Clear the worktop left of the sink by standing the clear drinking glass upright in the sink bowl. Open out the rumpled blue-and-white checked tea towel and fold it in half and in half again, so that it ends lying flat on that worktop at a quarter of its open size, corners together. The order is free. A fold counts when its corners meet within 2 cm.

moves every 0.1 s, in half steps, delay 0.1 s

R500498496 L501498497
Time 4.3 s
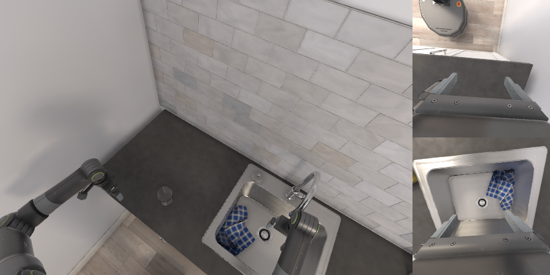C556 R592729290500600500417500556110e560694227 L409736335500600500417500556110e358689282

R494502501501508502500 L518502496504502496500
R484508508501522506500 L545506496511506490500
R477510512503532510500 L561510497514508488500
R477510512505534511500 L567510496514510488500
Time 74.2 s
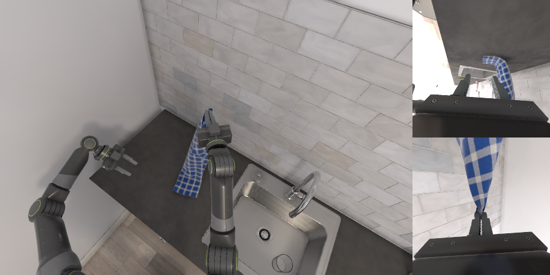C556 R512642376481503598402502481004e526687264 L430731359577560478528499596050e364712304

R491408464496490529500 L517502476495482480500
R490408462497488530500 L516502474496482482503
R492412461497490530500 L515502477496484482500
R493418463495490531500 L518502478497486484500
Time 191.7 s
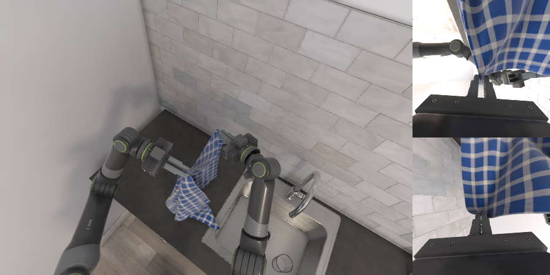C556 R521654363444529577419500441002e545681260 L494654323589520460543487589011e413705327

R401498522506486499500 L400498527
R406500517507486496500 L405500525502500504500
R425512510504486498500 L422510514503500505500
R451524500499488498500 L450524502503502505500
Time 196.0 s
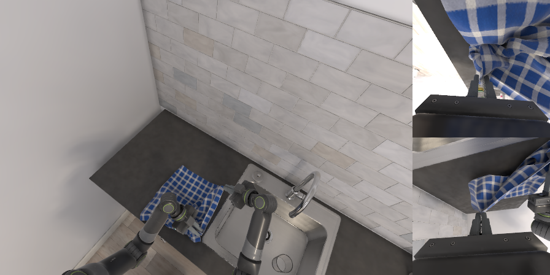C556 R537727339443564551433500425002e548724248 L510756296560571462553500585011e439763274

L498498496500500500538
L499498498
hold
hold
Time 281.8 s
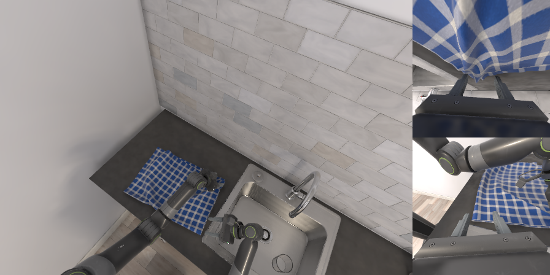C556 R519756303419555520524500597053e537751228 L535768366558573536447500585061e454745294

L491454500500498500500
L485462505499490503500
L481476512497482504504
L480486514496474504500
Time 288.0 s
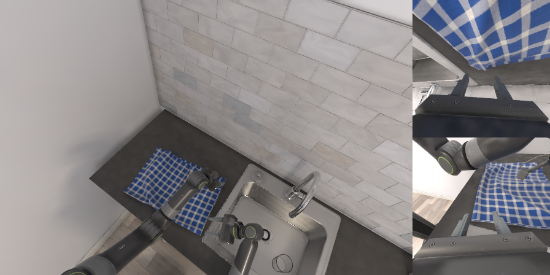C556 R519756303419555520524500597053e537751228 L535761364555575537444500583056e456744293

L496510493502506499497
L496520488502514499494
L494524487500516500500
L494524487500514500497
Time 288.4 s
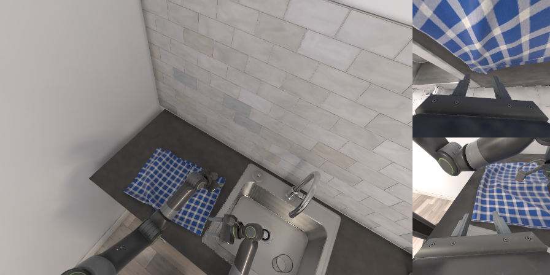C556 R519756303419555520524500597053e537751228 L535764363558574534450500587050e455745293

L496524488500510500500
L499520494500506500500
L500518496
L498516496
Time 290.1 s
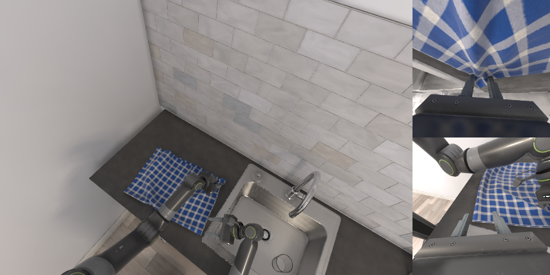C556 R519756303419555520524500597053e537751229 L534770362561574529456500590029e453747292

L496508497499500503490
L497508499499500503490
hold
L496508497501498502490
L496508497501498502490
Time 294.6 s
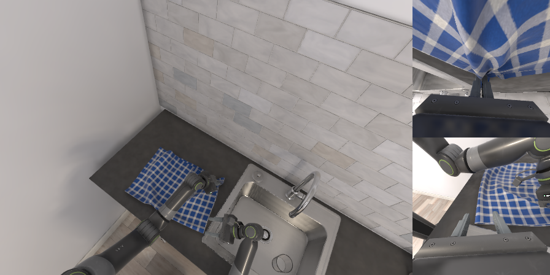C556 R519756304419555520524500597053e537751229 L534770362560574529456500590003e453747292

L499484498
hold
hold
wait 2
R493506504500496500500 L506496504
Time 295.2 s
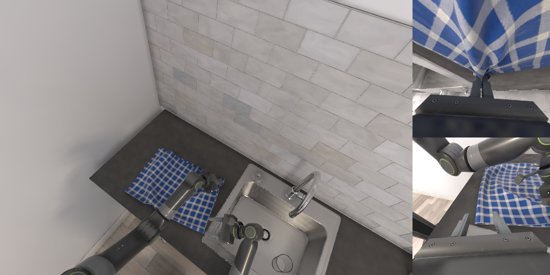C556 R519756303419555520524500597053e537751228 L534768362560574530456500590003e453746293

R487512511500492500497 L512494510501500497500
R485514514500492500500 L512494512
R485516514500492500500 L511496513501500497500
R484516512500490500500 L511494513503500496500
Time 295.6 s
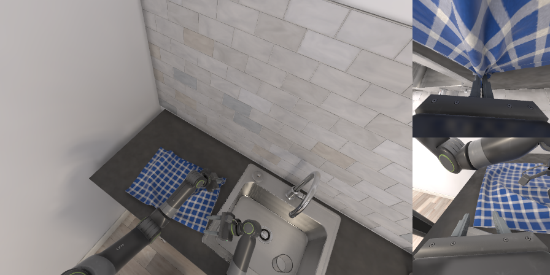C556 R516758306418554516520500598053e536749231 L536767364561573530456500590003e454744295

R486512512502492499500 L510496511
R491506504502496499500 L506496504
hold
hold
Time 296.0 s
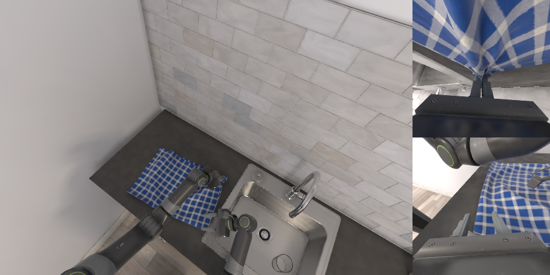C556 R514761309417554512514499599050e534747234 L539767367562572530456500590003e456741296

hold
R499500498
hold
hold
L501498497
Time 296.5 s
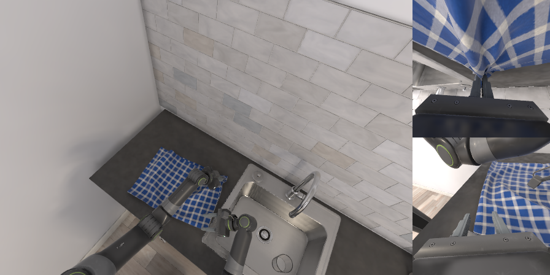C556 R514761309417554512514499599050e534747234 L539767367562572531456500590003e456741296

hold
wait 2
R500508504499496498497 L496496493
R502518513499492498500 L495496489
R503522516499490498500 L496498487
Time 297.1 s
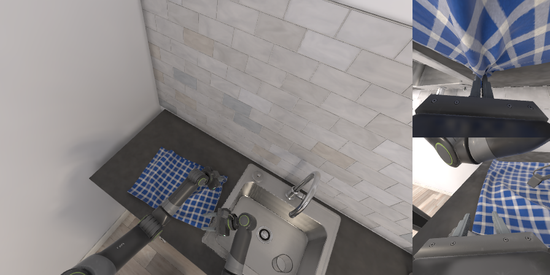C556 R514763310417555510512500599050e535746235 L538766366562572531456500590003e456741296

R505522515501492497500 L496498487
R504520507501496497500 L496498487
R500518500 L496498487
R499518498 L496496487
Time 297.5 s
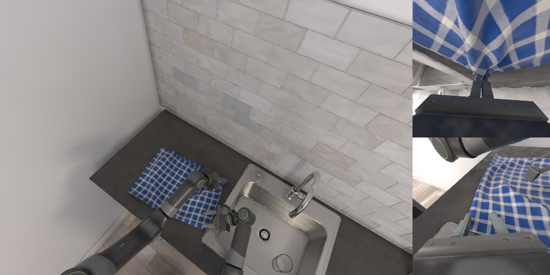C556 R515768313417556506507500600047e536741240 L538767364562572531456500590003e455744294

R498516496 L496496487
R500510496 L496498487
L496498487
hold
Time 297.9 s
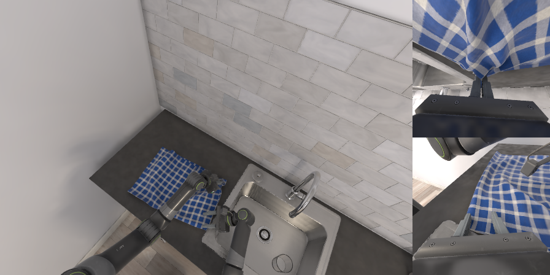C556 R514770313417556506507500600047e536741240 L537766362562572531456500590003e454745293

hold
R501504497500500500490 L499498498
R500504496499500498490
R498504496501500497490
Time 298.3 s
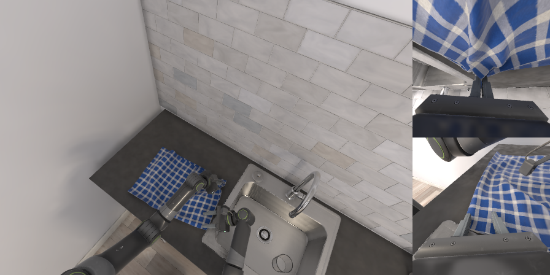C556 R514770313417555505506500600047e537740240 L536766361562572531456500590003e454746292

hold
hold
R501504497500502500490
R501504497500502500490
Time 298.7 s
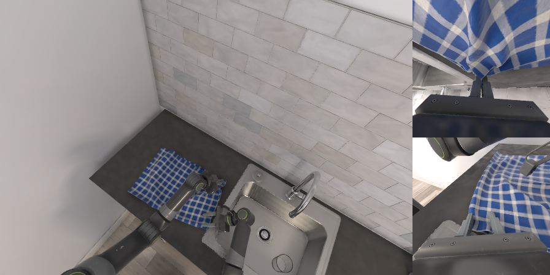C556 R514770313417556505506500600037e537740240 L536766361562572531456500590003e454746292

R500504496499500498490
hold
R499504498502502499490
R499504498502502499490
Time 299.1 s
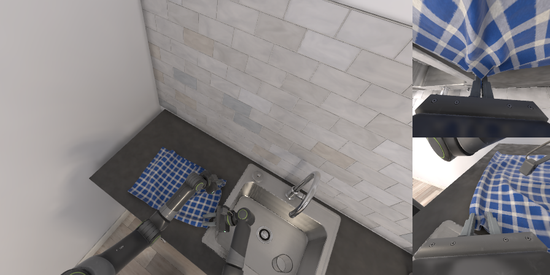C556 R514770313417556505506500600027e537740240 L536766361562572531456500590003e454746292

R500504496499500498490
R500504496499500498500
R499504498499500498491
R499504498499500498491
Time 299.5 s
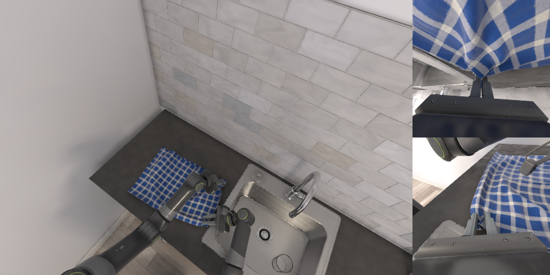C556 R514770313417556505506500600018e537740240 L536766361562572531456500590003e454746292

R498504496502502499491
hold
R500504496499500498495
hold
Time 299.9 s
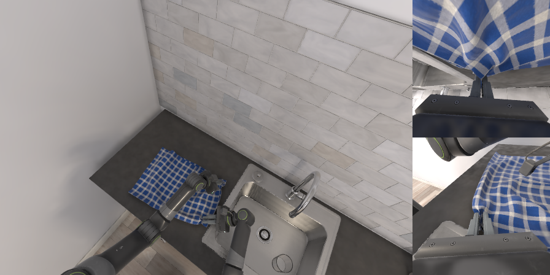C556 R514770313417556506507499600005e536741240 L536766361562572531456500590003e454746292

hold
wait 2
R500504496500502500490
hold
R500502496499500498500
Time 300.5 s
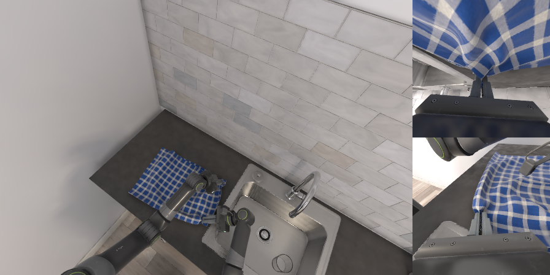C556 R514770313417556506507499600004e537741240 L536766361562572531456500590003e454746292

R499492498 L499494498
R499482498 L498488496
R497472499 L497486495
R497472499 L497486495
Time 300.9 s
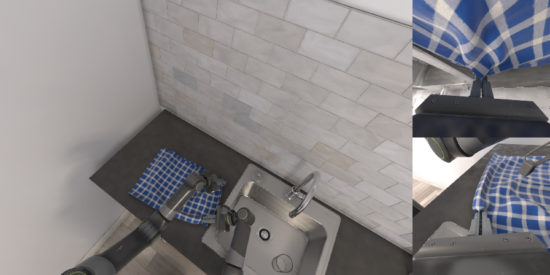C556 R514769313418556506507500600004e536741240 L536765361562572530456500590003e454746292

R499482498
hold
hold
hold
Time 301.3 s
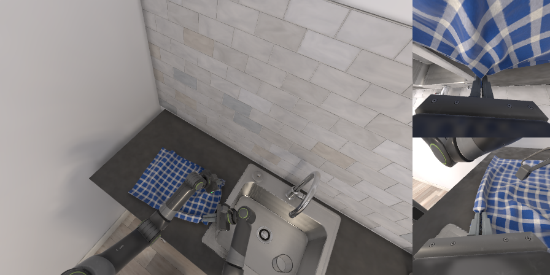C556 R514765314418556506507500600004e537740241 L536764361562572531456500590003e454746293

hold
R502456499512500496500 L494462501501498497500
R503416501523500493500 L488428508500494496500
R503404501527500491500 L487416509500494496500
R501406502527502491500 L485420510500494496500
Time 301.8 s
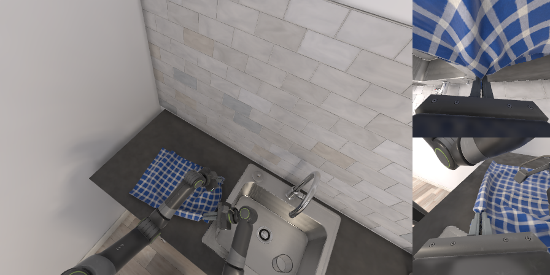C556 R515756314419558511507491599004e536741240 L535756362563571532454501589003e453744295

R504406504527502491500 L486420512500494496500
R504406504525500492500 L486420512500492496500
R505406506525500492500 L486418512500492496500
R506408508527500491500 L484420512501494497500
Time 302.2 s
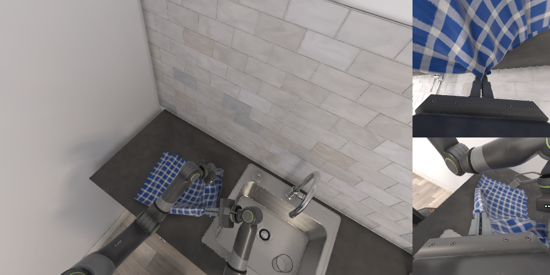C556 R516735316424560524507471595004e538738241 L532738365563569535449503586003e453739301

R507412510528500489500 L482424513500492496500
R508418512527500487500 L478426515500490496500
R509426513527498482500 L478432515502486495500
R509432513528498480500 L479436517502482495500
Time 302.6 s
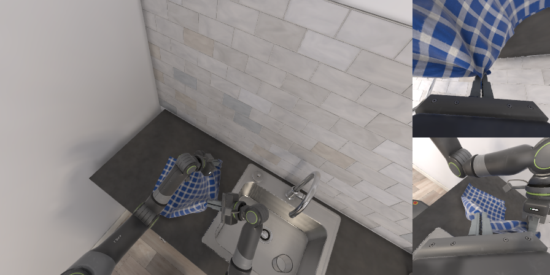C556 R517716319429560536503451587004e542731245 L528722369563567539444504583003e452731308

R510434515529496477500 L479438517502482495500
R511436517529496477500 L478438518504482494500
R511436517529498477500 L476438519504482494500
R512436519528498475500 L474438520502482495500
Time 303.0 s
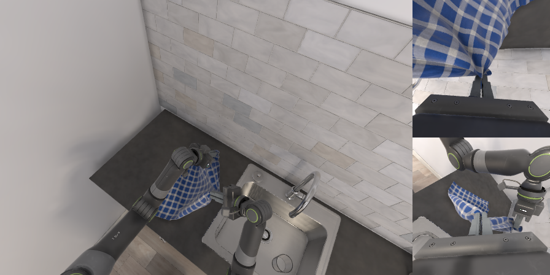C556 R520702323438562548491434575004e544723250 L523708373560563549434506574003e451725312

R512436521528496475500 L474440520502480495500
R514438520529496477500 L477440520502480495500
R516438519529498477500 L477440520503482496500
R514438520529498477500 L476440519503482496500
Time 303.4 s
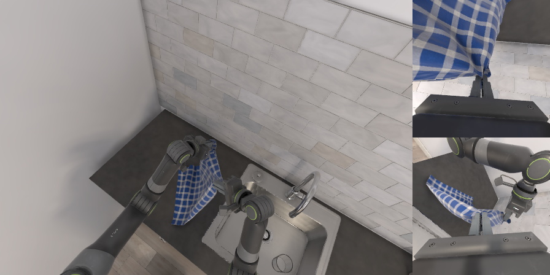C556 R522688328448561560476423559004e546714254 L517695378555560558424508564003e451717316

R513440522529498477500 L474442520504482494500
R514442524528498475500 L472444520504482494500
R515448526524498472500 L472450520504480494500
R518454527522498471500 L474456520504478494500
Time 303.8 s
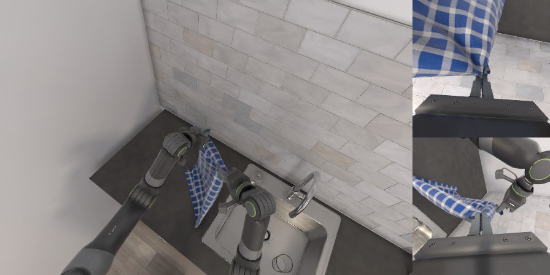C556 R525675335458556571460418541004e546706256 L512682383549557566416511554003e450709320

R518458527518498469500 L477464516505476491500
R518462527514500466500 L478468515506474490500
R516466528512500465500 L478472515506474490500
R517468530512500465500 L478472515505474488500
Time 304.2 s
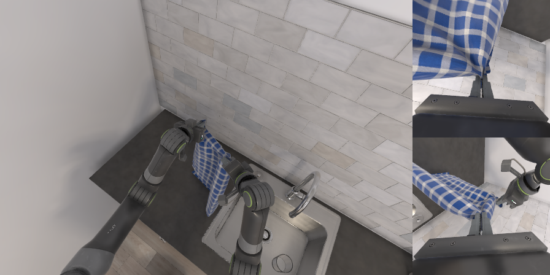C556 R528666342469555578441425529004e545697259 L507673386541552575409516539003e451705321

R520470531512502465500 L478472513505474488500
R520470531514502464500 L478474513506474490500
R518470531514500464500 L478476513506474490500
R520470532512500465500 L478476513506474490500
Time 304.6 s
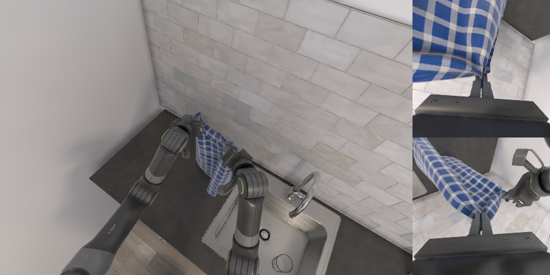C556 R531660350484554583423441523004e541689261 L502666390531545584405524522003e453703320

R520472532512500465500 L478474513506472490500
R518474531512500465500 L479476512506474490500
R516476528511502468500 L481480512505476488500
R514480524508504471500 L480482510506480486500
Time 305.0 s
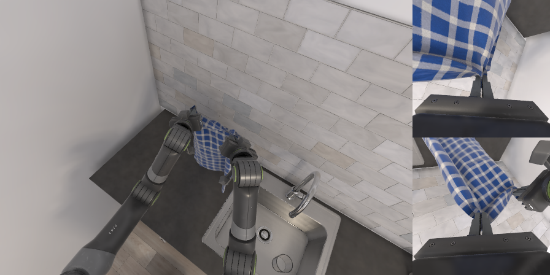C556 R535654359496549587409462518004e538681262 L498661393518540590405531505003e456700320

R513484522506504472500 L483484506508482485500
R512486521506502475500 L487490504509484487500
R510492511504502485500 L492496502505490493500
hold
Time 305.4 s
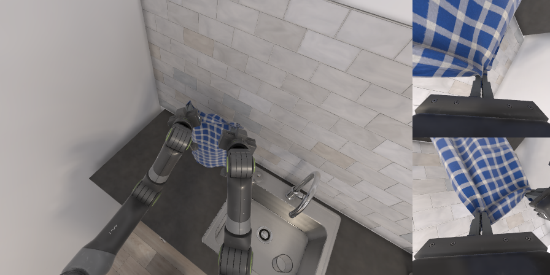C556 R536650366508544589403481518004e534676263 L494657395510533594410543494003e456700320

hold
L501500497500500500500
hold
hold
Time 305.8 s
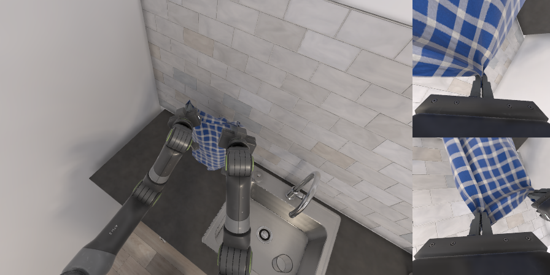C556 R537650366509544590403483518004e534676263 L494657395509533594410544493003e457700319

hold
hold
L499502498
hold
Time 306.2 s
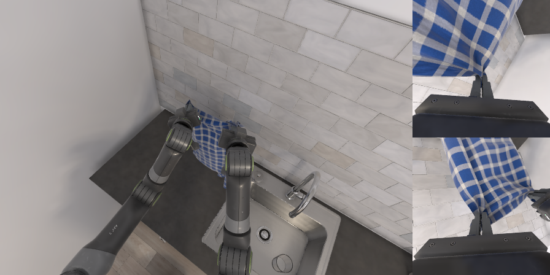C556 R537650366509544590403483518004e534676263 L494657395509532594410544494003e456700319

hold
hold
hold
hold
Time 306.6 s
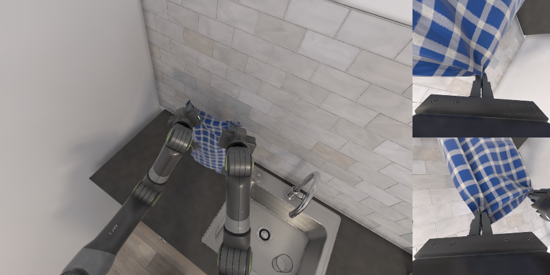C556 R537650366509544590403483518004e534676263 L494657395509532594410544494003e456700320

hold
hold
hold
hold
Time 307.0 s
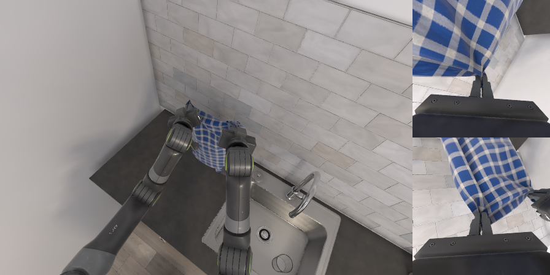C556 R537650367509544590403483518004e534676263 L494657395509532594410544494003e456700320

hold
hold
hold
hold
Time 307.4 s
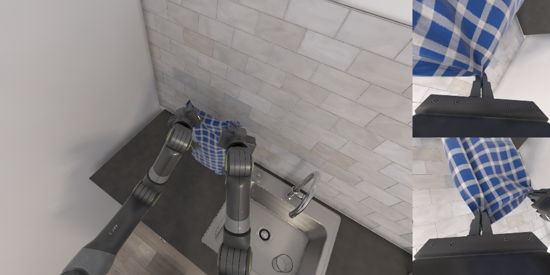C556 R537650367509544590403483518004e534676263 L494657395509532594410544494003e456700320

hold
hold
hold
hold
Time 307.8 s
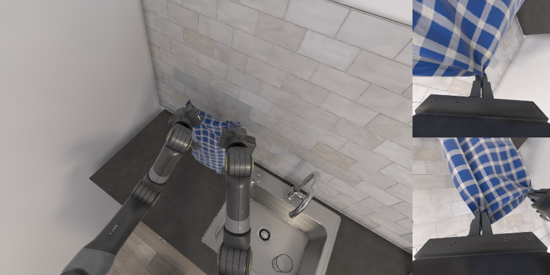C556 R537650367509544590403483518004e534676263 L494657395509532594410544494003e456700320

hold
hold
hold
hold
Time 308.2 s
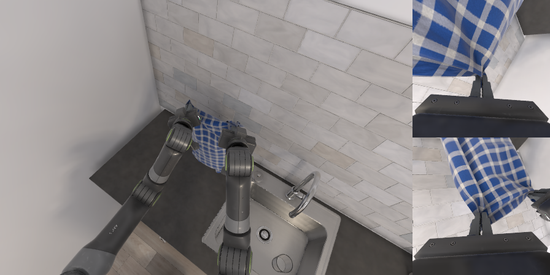C556 R537650367509544590403483518004e534676263 L494657395509532594410544494003e456700320

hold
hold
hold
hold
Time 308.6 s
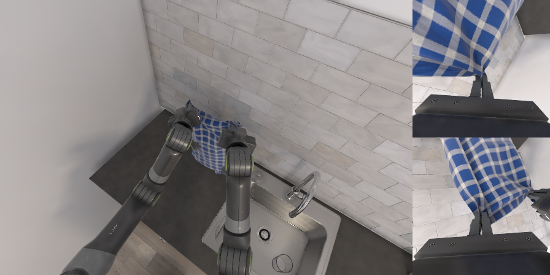C556 R537650367509544590403483518004e534676263 L494657395509532594410544494003e456700320

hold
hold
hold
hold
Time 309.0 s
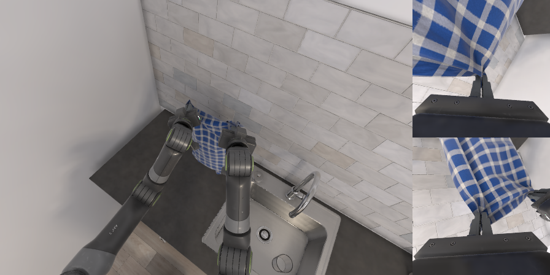C556 R537650367509544590403483518004e534676263 L494657395509532594410544494003e456700320

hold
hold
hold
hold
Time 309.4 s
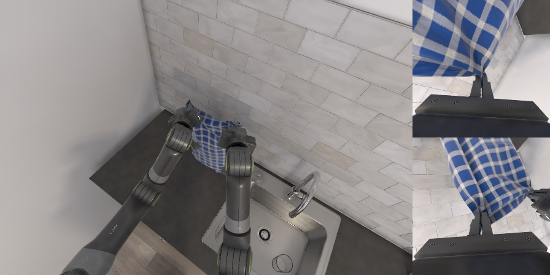C556 R537650367509544590403483518004e534676263 L494657395509532594410544494003e456700320

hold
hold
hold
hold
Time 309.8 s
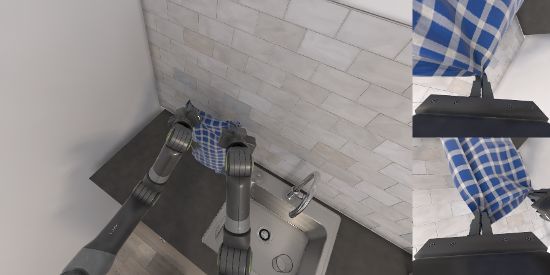C556 R537650367509544590403483518004e534676263 L494657395509532594410544494003e456700320

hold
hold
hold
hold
